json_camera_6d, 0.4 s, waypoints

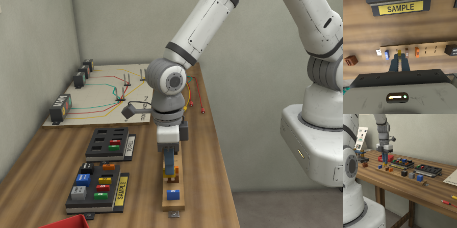R -4 126 910, 3 91 40, -1 -40 92, 8. Camera 558, -4 -91 -41
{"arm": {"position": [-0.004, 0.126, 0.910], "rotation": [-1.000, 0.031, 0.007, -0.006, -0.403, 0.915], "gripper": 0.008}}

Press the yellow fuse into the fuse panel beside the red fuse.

{"arm": {"position": [-0.092, 0.062, 1.026], "rotation": [-0.999, 0.032, 0.008, -0.006, -0.404, 0.915], "gripper": 0.000}}
